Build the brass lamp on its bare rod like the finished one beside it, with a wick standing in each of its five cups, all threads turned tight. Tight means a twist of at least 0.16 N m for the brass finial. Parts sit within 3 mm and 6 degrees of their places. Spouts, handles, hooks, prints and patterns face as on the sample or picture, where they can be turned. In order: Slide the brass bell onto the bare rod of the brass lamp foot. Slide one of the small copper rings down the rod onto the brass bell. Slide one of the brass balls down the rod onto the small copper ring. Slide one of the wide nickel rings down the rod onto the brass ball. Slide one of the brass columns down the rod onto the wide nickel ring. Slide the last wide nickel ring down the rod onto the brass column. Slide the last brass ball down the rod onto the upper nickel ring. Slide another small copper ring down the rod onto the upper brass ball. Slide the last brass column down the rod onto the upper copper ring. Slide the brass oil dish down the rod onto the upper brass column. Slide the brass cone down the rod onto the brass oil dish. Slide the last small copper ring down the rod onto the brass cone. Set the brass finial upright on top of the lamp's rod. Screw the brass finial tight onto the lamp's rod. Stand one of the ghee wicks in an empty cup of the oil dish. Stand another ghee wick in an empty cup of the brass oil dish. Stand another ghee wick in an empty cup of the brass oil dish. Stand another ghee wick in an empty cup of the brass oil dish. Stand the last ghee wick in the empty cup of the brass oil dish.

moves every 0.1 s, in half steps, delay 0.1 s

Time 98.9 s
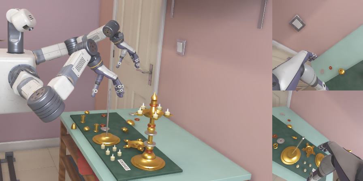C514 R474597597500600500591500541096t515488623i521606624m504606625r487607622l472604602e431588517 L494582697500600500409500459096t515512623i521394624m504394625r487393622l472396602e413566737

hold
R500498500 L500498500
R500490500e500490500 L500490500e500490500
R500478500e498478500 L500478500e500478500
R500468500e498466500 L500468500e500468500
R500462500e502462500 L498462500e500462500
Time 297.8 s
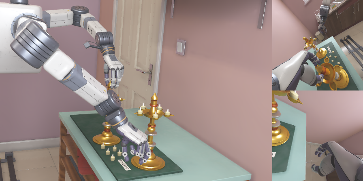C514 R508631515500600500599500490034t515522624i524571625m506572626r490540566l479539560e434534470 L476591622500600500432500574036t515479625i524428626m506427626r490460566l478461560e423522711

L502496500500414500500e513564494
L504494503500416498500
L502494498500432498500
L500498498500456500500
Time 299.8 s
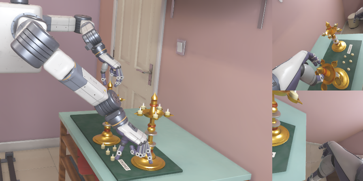C514 R508631515500600500599500490071t515488623i515605624m506543574r490540566l479539560e435533470 L476590622500600500402500517036t515479625i524428626m506427626r490460566l478461560e428531707

R479506537500492500500t500514501i500485501 L500464502
R467512559500482500500t500509500i500490500 L499448504e496464501
R457514580500474500500t500509500i500490500 L499444518e486462512
R454514589500468500500t500511500i500489500 L498454536e473470526
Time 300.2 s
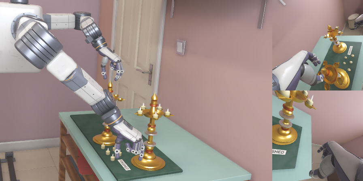C514 R501633527500600500600500501040t515508625i515583626m506543574r490540566l479539560e438534472 L476580624500600500402500517036t515479625i524428626m506427626r490460566l478461560e426525708

R451516595500464500500t500509500i500489500 L495464562500498500500e456476543
R451514595500462500500t500509500i500488500 L495468584
R449516592500462500500t500508500i500494500 L495470597500498500500
R449516592500462500500t500510500i500494500 L492470600500496500500
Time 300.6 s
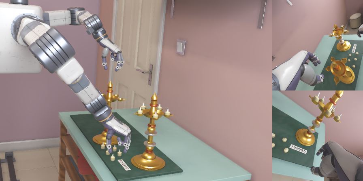C514 R492636544500600500597500525025t515517625i515571626m506543574r490540566l479539560e445537475 L475574637501600500401501516036t515479625i524428626m506427626r490460566l478461560e418522716

R451516593500462500500t501503499i501494499 L492468602
R453516591500462500500t501515496i502481495m500500498r500500498l500500498 L494468601500496502500
R459516582500468502500t500505499i500494499m500501500r500499500l501500500 L494470603e420494541
R468516565500480502500t501514497i502490497m500500498r500500498l500500498 L494470603500496500500e421494535
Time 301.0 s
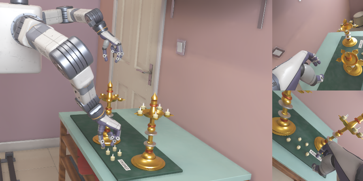C514 R480640566500600500585500553004t516531623i516557623m507543573r490540565l479539559e459544484 L473566662500600500401500513036t515479625i524428626m506427626r490460566l478461560e396521730

R482518544502490500500t500496502i499510503m500500502r500500501l500500501 L492468602500496500500
R498524522l500500501 L492468602502496500500
R507522507t499493502 L495470597
R508512501i499503500 L495472586500498500500
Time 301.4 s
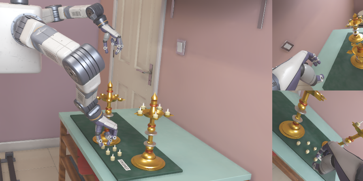C514 R478644572500600500582500557010t516529624i516565626m507543574r490540566l479539559e464547489 L472560682500600500401500511036t515479625i524428626m506427626r490460566l478461560e384521735

R504506499 L495478572
L497486550
L499492526
hold
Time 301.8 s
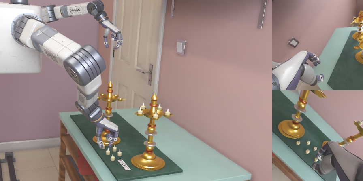C514 R478645573500600501582500557012t515527625i515566625m507543575r490540566l479539560e465548490 L471556695500600499401500510036t515479625i524428626m506427626r490460566l478461560e375522737

L500500500
hold
hold
R511504498
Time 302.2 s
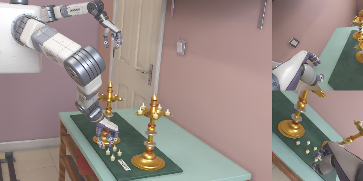C514 R479645572500600501582500557012t515527625i515566625m507543575r490540566l479539560e465548490 L471556695500600500401500510036t515479625i524428626m506427626r490460566l478461560e374523737

R523510496
R536520494
R542526493
R531532495
